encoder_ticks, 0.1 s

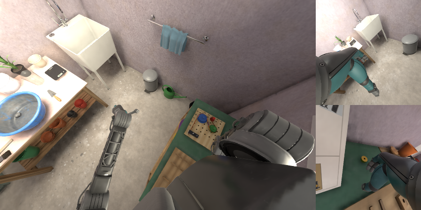R joints -11 12 -117 73 10 -38 -44, -309 10 40, 2 0 -100, -88 48 -1, 49, tips 15 15 124, 24 78 125, 6 79 126, -10 40 66. L joints 29 14 -57 97 1 -81 58, 508 -4 281, 0 0 -100, -100 0 0, 96, tips 15 12 123, 21 -106 124, 4 -106 125, -13 -107 122. Torso joints 655. Base. Camera 202 -38 973, 27 -24 -93, -67 -74 0
1927,2181,718,2881,2164,1611,1544,49,15,15,124,24,78,125,6,79,126,-10,40,66,2375,2209,1395,3157,2055,1124,2712,96,15,12,123,21,-106,124,4,-106,125,-13,-107,122,655,0,0,2048

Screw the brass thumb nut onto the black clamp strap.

1915,2147,697,2841,2192,1602,1499,49,15,15,124,24,79,125,6,78,125,-10,41,65,2375,2210,1395,3157,2055,1125,2712,96,15,12,123,21,-106,124,4,-106,125,-13,-107,122,655,0,0,2048
